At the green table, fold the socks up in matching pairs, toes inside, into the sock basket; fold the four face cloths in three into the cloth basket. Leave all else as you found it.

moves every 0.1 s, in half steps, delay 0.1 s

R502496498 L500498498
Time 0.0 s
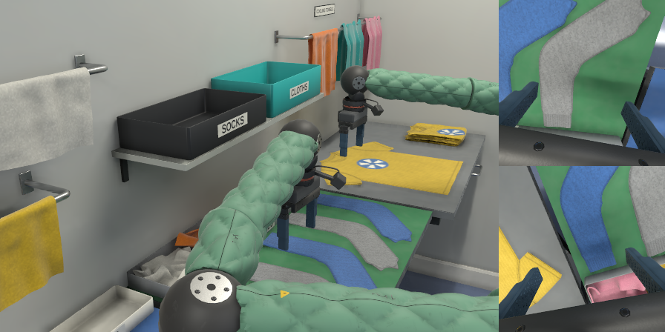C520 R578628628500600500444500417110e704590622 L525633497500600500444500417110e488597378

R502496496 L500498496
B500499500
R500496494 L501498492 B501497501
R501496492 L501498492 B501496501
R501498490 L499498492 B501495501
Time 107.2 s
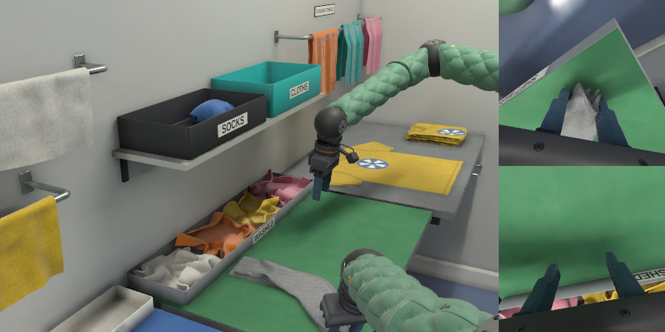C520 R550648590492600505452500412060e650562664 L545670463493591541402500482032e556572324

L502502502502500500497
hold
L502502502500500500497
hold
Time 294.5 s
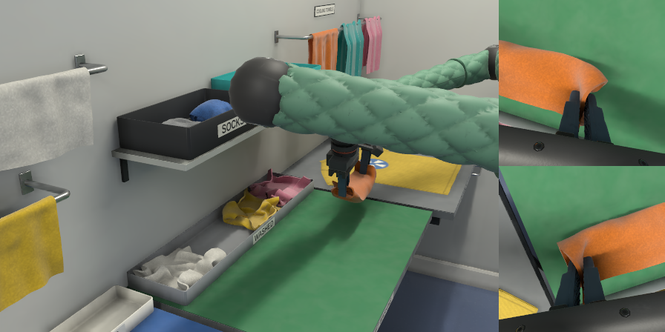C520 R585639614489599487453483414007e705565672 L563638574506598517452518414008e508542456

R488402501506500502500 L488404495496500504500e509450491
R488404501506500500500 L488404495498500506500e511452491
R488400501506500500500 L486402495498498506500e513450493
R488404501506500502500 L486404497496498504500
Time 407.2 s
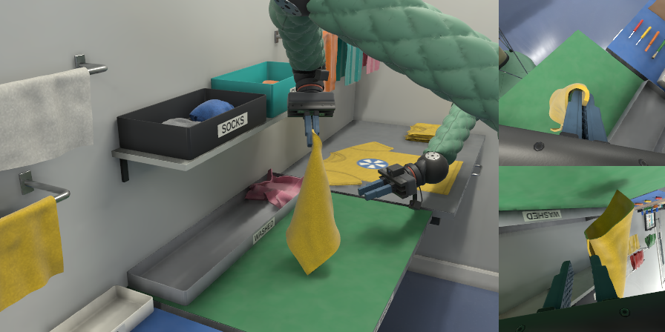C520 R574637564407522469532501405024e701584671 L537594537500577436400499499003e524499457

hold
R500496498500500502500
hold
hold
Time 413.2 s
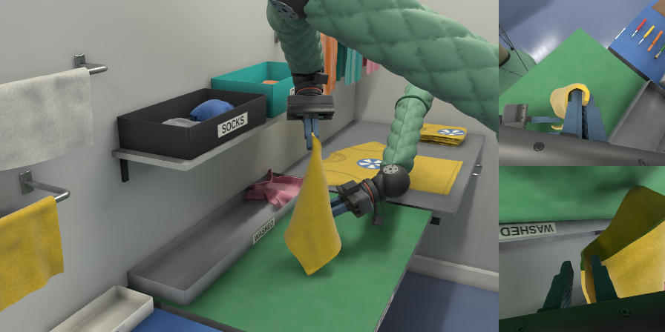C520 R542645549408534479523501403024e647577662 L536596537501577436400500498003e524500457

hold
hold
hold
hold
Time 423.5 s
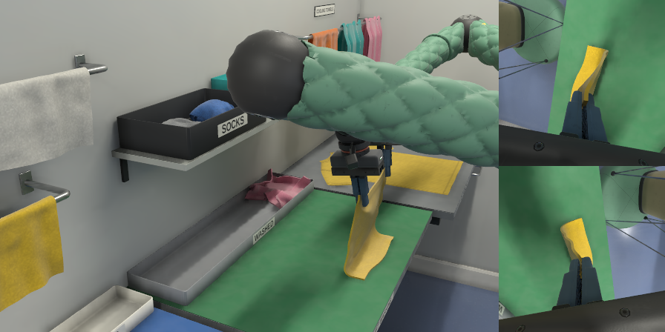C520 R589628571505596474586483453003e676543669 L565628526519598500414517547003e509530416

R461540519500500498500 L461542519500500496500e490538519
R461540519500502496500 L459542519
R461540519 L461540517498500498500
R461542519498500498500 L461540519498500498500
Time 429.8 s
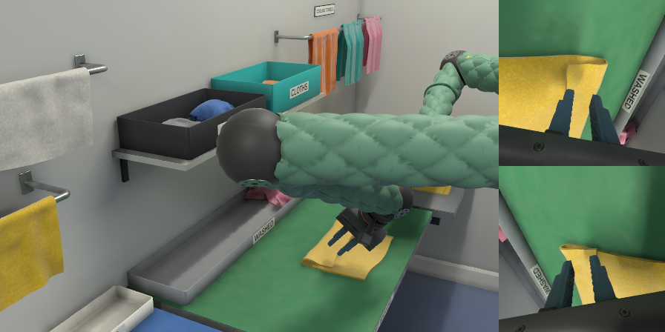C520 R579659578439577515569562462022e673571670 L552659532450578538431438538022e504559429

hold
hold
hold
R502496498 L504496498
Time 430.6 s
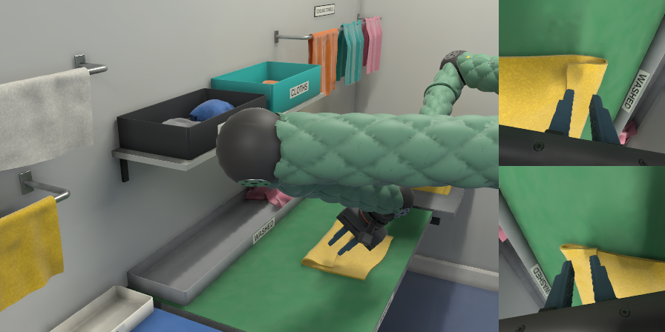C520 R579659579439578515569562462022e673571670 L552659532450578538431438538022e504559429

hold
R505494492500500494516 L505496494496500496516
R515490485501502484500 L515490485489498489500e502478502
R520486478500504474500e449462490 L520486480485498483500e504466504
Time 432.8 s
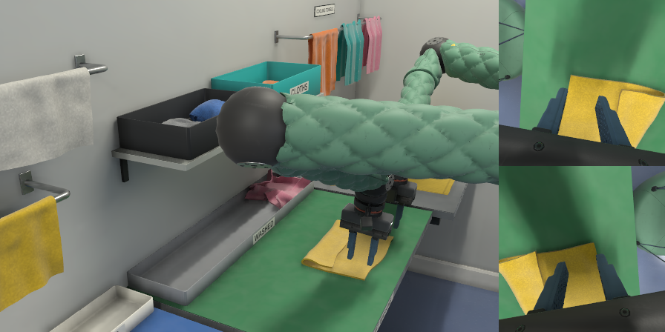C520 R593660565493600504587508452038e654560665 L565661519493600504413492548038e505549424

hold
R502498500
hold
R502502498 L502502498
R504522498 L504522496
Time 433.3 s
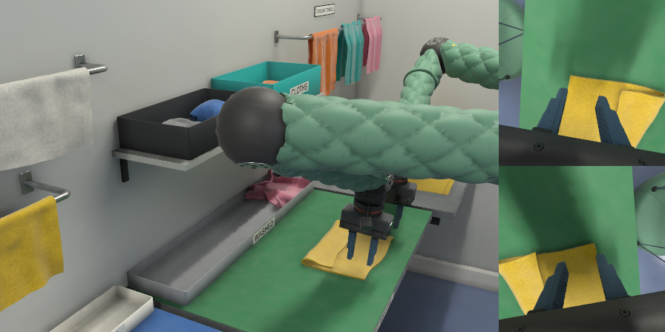C520 R593661566493600504587508452038e654560665 L565661519493600504413492548038e505549424

R508540497 L504542496
R508542497 L504544496
R504530498 L504530496e497520508
R504522498 L502520496
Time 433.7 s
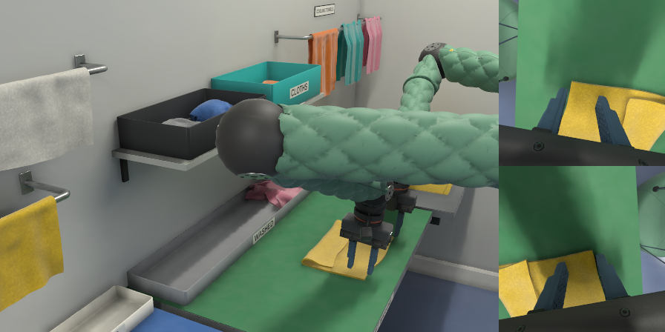C520 R594667566493600504587508452038e653564665 L565668518493600504413492548038e504555426

R502514498 L502514498
R502506498 L502508498
hold
hold
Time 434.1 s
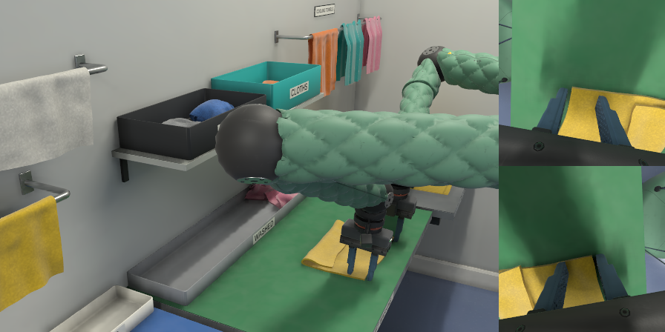C520 R594671566493600504587508452038e652566665 L565671518493600504413492548038e504556427

R502504498500500498495 L502504498500500500495
hold
R500502500500500500495
R502502498500500502495 L500502500500500500495
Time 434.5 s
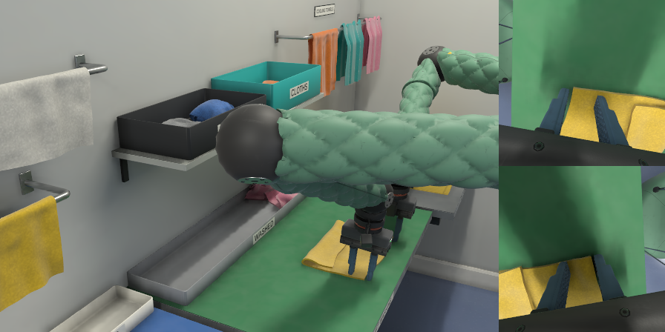C520 R594671566494600504587507452033e652566665 L565671518493600504413492548033e504556427

R502502498
R504502498500500500495 L502502498500500500495
L502502498
R504502498500500498495 L504502498500500498495
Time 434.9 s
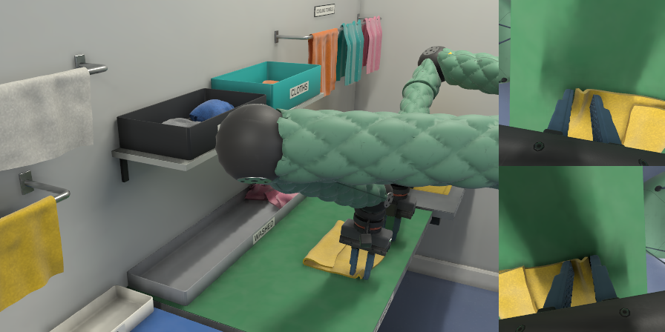C520 R594671566493600504587508452023e653567665 L565671518493600504413492548024e504556427

hold
R504502498500500498495 L504502496500500498495
hold
R506502496500500498495 L506504496500500500495
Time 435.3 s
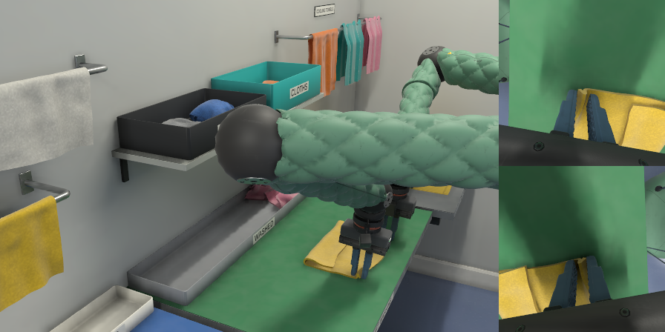C520 R593671566493600504587508452014e653566665 L565671518493600504413492548015e504556426

hold
R506504496500500498497 L506504496500500498497
hold
R506504496500500498497 L506504496498500498497
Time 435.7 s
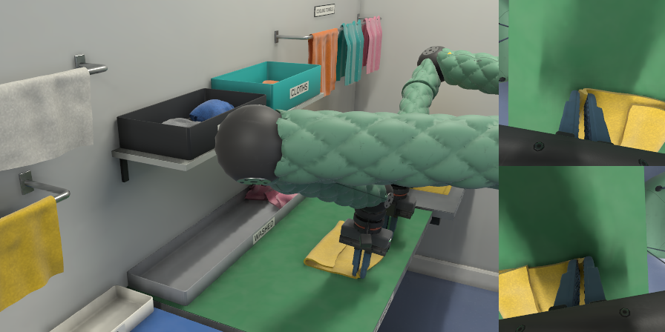C520 R593671566493600504587508452007e652566665 L565671518492600505413491548008e504557426

hold
R504504498
hold
hold
hold
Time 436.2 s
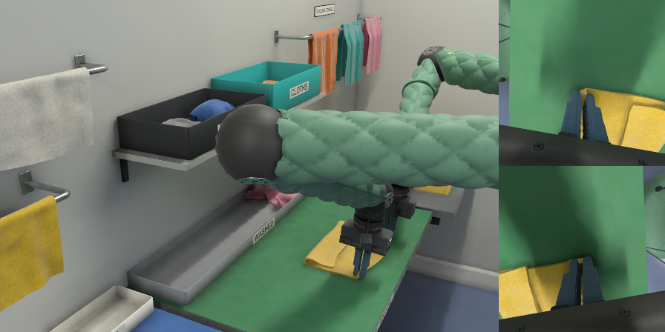C520 R593671566493600504587508452005e652567665 L565671518492600504413491548005e504556427

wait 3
R498486500495500488500 L500486498495500488504
R492468503490500479500 L492468503488500479500
R483458507486500475500 L483458507486500475500
R477460512486500477500e494466497 L479460512488500477500
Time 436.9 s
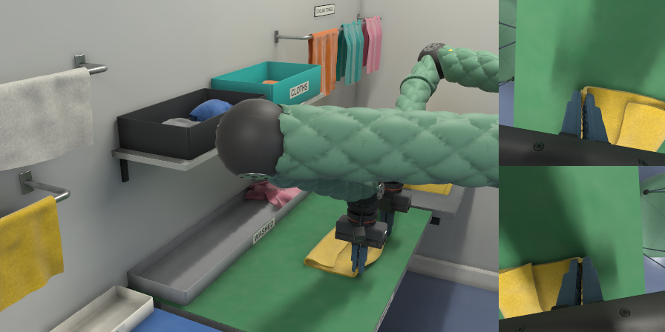C520 R592667566502600500587498452004e652564665 L563667519502600499412502548004e504554425

R469462517486500477500e490476495 L471462516488500477500
R463466519488500477504e483486493 L465466519488500475500
R458472522488500477500e477494492 L460474521488500475500
R454478522488500477500 L458480522488500477500
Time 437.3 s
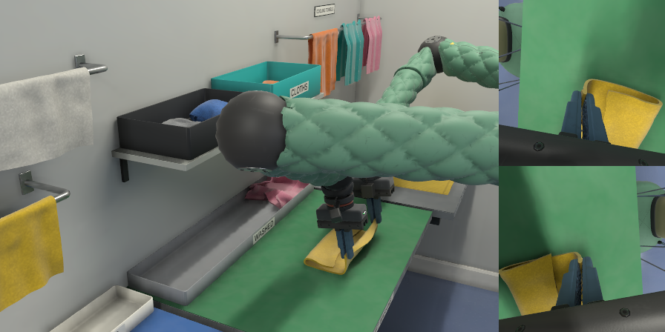C520 R585660570519598490585479453004e652558664 L557660523519598490414521547004e505551423

R454486524488500477500 L458486522488500477500
R454494524488500477500 L458492524488500477500e496526524
R458500522488500477500 L460500521488500477500e497530532
R463508519488500477500 L464508521488500477500e497534538
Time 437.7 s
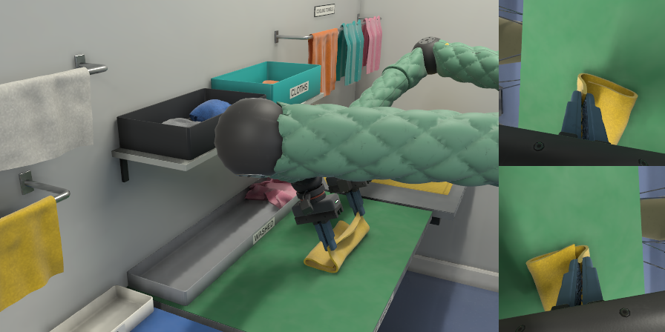C520 R575657576535592481580460456004e646559662 L548657528535592482420540544004e504553425

R467514519488500477500 L469516517486500477500e497546540
R473518514486500477500e458534479 L475518514486500479500e497548542
R481526510488500477500 L483524509488500479500e497554540
R487526507488500479500 L488528505488500479500e499550540
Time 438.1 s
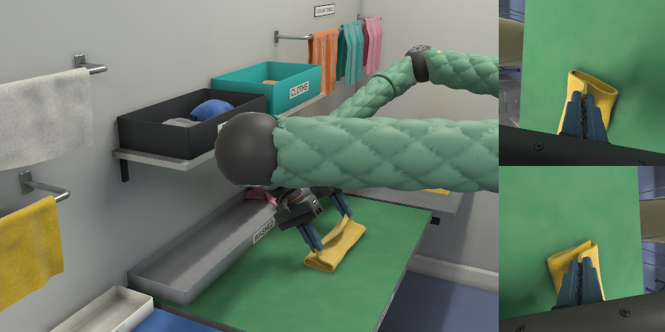C520 R568661580550582472572443460004e639565659 L541661532550583473428556539004e504560431

R494518502493500487500 L494520500493500487500
hold
hold
hold
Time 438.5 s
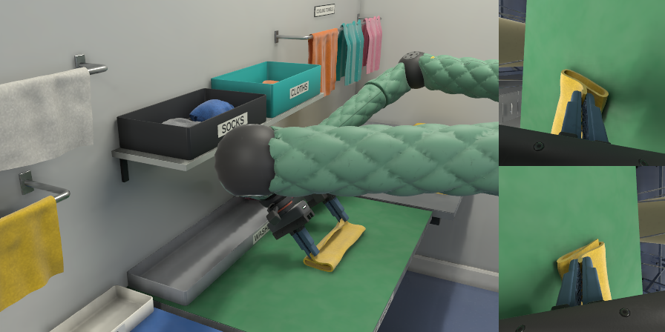C520 R567665580556577469567436463004e635569657 L540665533556577470432564537004e504566435

hold
hold
hold
L500500500
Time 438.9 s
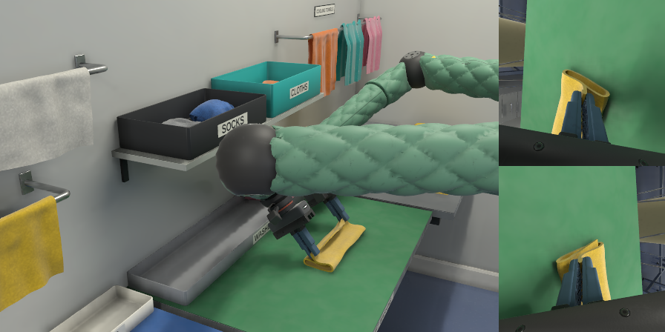C520 R567665580556577469567436463004e635569657 L540665532556577470432564537004e504566435

L500498498
hold
hold
hold
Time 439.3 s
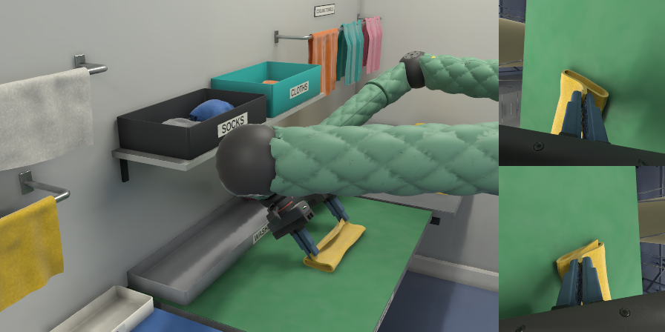C520 R567665580556577469567436463004e635569657 L540665532556577470432564537004e504566435

R502498498500500500522 L502498500500500500522
hold
L502498498
hold
hold
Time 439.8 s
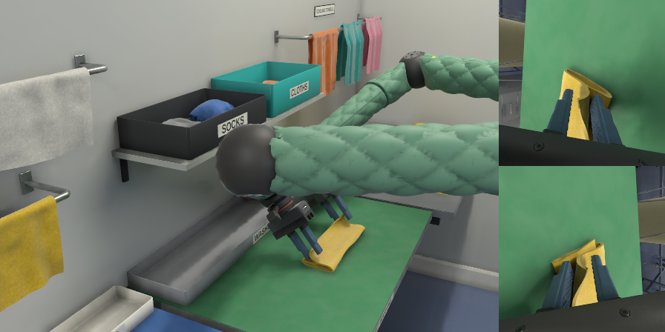C520 R567665580556577469567436463026e635569657 L540665533556577470432564537026e504566436

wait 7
L502496498
hold
L502496498
hold
hold
R488488505 L490488505
R477478512 L479478512
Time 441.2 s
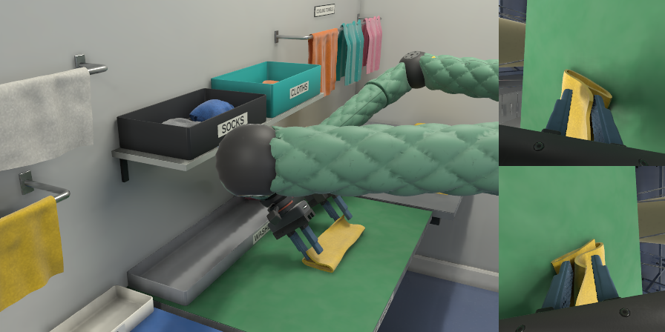C520 R567665580556577469567436463026e635569657 L540665532556577470432564537026e504566435

R471472514 L471472514
R475476512 L475474514
R485482509 L485482507
hold
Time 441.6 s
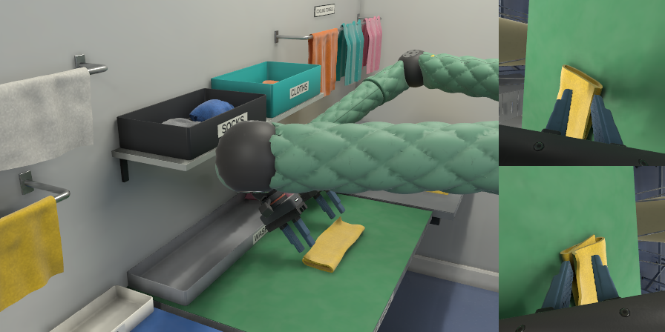C520 R562660583556577469567436463026e633568656 L534660535556577470432564537026e504564436

hold
hold
R502492496506510505522 L502492500503490508522e500494502
R502488494513520511500 L504488500503480516500e501482486
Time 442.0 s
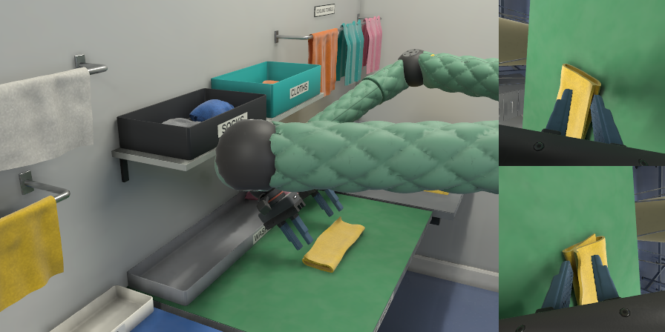C520 R561659584556577469567436463026e633567656 L534659536556577470432564537026e504564437

R503482494515524515500e521480510 L506482498504476520500e500476476
R505484494513526515500e521478510 L506482498506474520500e500484478
R502478496513526517500 L502478500506474520500e500476480
R504490496513526515500 L504490496505474518500e502480480
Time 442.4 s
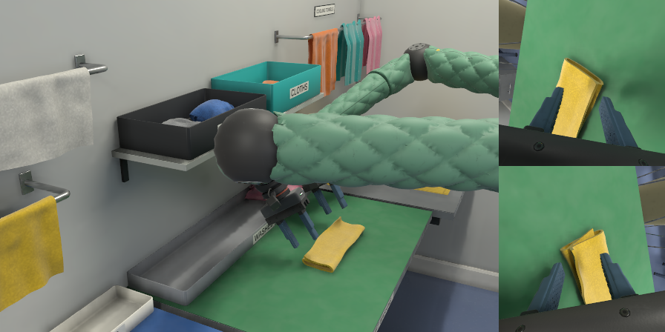C520 R561656583544584469565446447048e639562659 L534656536550585481420553527048e504557431

R502484496513524515500 L504484498505476518500e503478484
R502482496513524513500 L502482498504476520500
R502480496515524515500 L504480500504474520500
R504484496515526515500 L506484498504474520500
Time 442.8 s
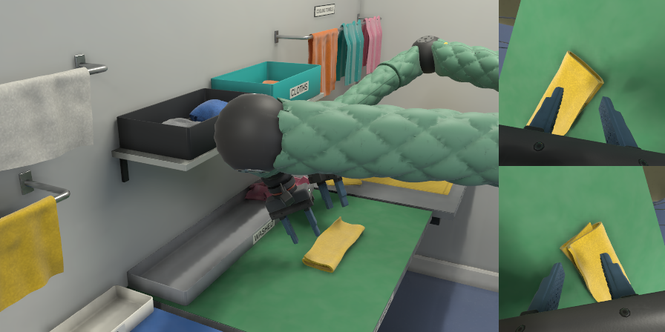C520 R561654582529591471559459431048e645557662 L535654536540591492410541513048e505551425

R504484496513526513500 L504484496506474520500
R504486496511526511500e508482501 L504486496503474518500
R505492494509530509500 L506492496501472512500
R507496493506532505500 L510498495500470506500e502490502
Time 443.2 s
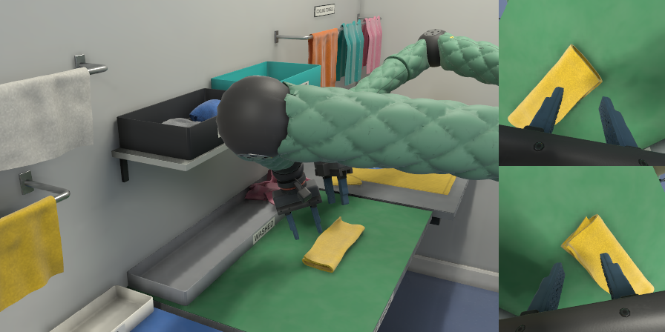C520 R562651582515596476548472417048e650552663 L536651535528596501404528495048e506544421

R511502491504534502500 L512502495500468504500
R511504491504536500500 L512502495500466504500
R511504491504534500500 L511504493498466502500
R511504489502534500500 L511504493498466502500
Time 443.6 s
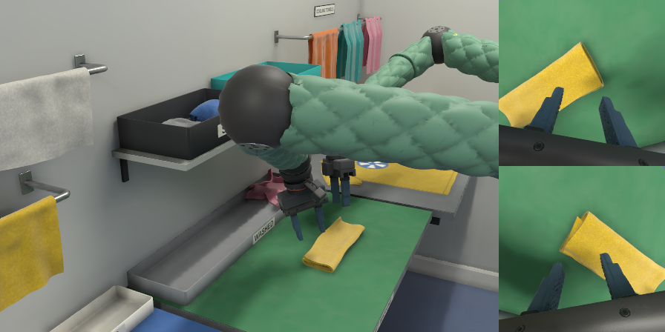C520 R564652580507597477527476407048e653551664 L537652535523597507407524474048e506541420

R511504489502536500500e500500500 L512504495500466502500e500496504
R511504491502536500500e500498500 L513504493500466502500e500494506
R509502493502534502500 L511504493498466502500e501494508
R511504491502534502500 L513504493498466502500e498504504
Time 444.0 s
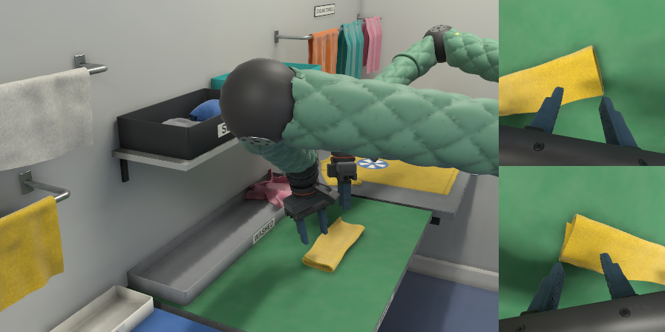C520 R566653579501598478502478403048e655550665 L539653534519597511416522451048e507538419

R511504491502536500500 L512504495498466502500e496522494
R509502491502536500500 L511504493500466502500e495536488
R509504491504536500500 L511506491500466502500e495532490
R511504491504534500500 L509504493500468502500e496514496
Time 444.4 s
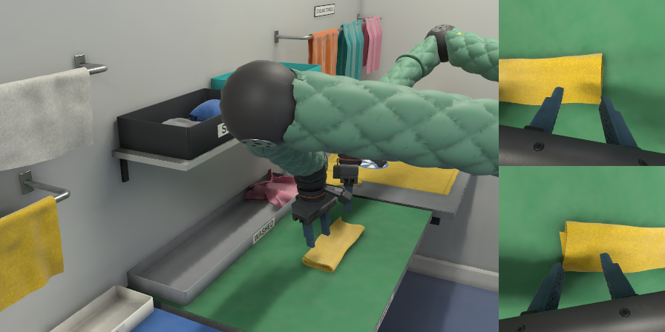C520 R568655577495598480477479405048e657550665 L542655533515598514430521431048e507540417

R513504489502534500500 L511504493498466502500e496506504
R511504493502532500500 L513506493498468502500e499506510
R506500496502520500500 L508500497500480500500e498506506
L504498498
